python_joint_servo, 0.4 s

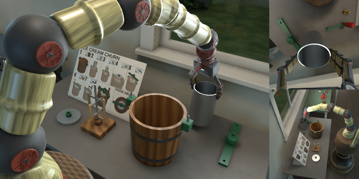R joints 19 24 46 51 0 41 0, 776 -252 210, 29 -10 -95, 32 95 0, 107. Torso joints 205. Base. Camera -152 -399 809, 72 40 -56, 49 -87 2
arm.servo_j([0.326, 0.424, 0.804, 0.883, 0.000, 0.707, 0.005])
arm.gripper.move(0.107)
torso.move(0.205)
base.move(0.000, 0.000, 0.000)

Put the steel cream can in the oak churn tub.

arm.servo_j([0.318, 0.247, 0.778, 0.978, -0.006, 0.820, 0.010])
arm.gripper.move(0.098)
torso.move(0.204)
